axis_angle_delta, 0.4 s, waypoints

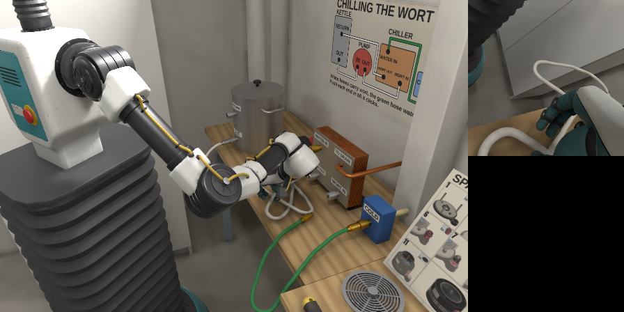R 367 -375 54, 27 8 -96, -9 99 5, 24, tips 15 28 124, 24 66 125, 6 66 125, -10 40 66, -21 39 60. Base. Camera -386 -807 726, 69 52 -51, 58 -82 -5

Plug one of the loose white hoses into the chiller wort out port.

position: 0.1 0.4 -3.0; rotation: -0.08 0.32 0.94 2.8; gripper: 2.4; thumb: 0.0 0.0 0.0; index: 0.0 -0.1 0.0; middle: 0.0 0.0 0.0; ring: 0.0 0.0 0.0; little: 0.0 0.0 0.0
base: 0.0 0.0 0.0
